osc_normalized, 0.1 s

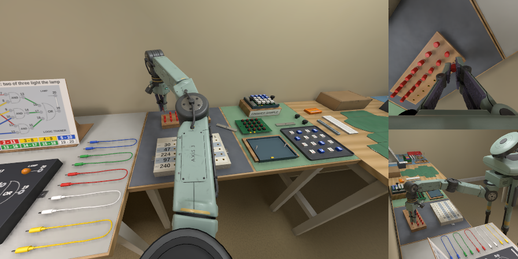R 896 68 90, 0 0 -100, 66 75 0, 9. Base. Head -8 40. Camera 241 -11 461, 76 -11 -64, -14 -99 0

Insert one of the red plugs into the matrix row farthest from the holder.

[-0.124, -0.046, 0.037, -0.004, -0.004, -0.013, 0.99, 0.000, 0.000, 0.000, 0.000, 0.000]
